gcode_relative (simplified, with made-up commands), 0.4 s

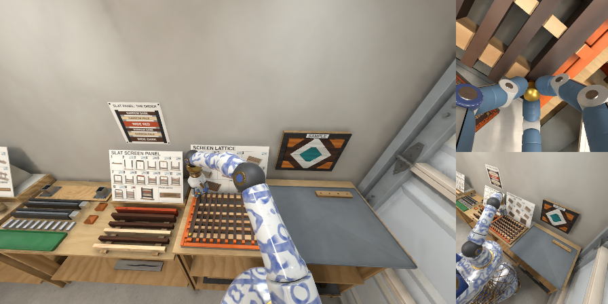R 560 334 65, 1 0 -100, -13 99 0, 10, tips 0 -13 145, 11 6 146, -12 6 146. Base. Camera 27 154 747, 80 3 -60, 4 -100 0

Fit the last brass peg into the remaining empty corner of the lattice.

G91 G1 X0.2 Y0.1 Z-4.1 A0.0 B0.0 C0.0 S0.0
M100 (thumb) 0.0 -1.5 1.0
M100 (index) 2.3 1.3 1.4
M100 (middle) -1.6 1.3 1.5
